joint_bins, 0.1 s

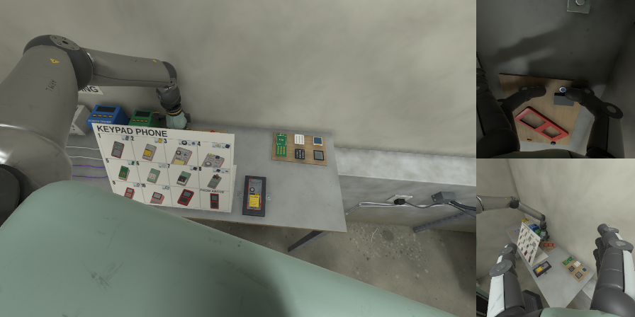R joints -21 60 61 129 -60 46 167, 400 -291 553, 42 90 -15, 91 -42 2, 126, tips 0 -75 145, 23 74 147, 0 74 147, -23 74 147. L joints 80 42 -125 63 -51 12 -49, 553 420 10, -4 -1 -100, 97 23 -4, 27, tips 0 23 129, 23 -102 129, 0 -22 131, -23 -102 129. Torso joints 843. Base. Head 19 60. Camera 117 21 753, 47 16 -87, 32 -95 0

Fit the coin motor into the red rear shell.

128 128 128 128 128 128 128 255 128 128 128 128 128 128 128 128 128 128 128 128 128 128 128 128 128 128 128 34 128 127 128 128 128 128 128 131 127 128 128 128 128 128 128 128 128 128
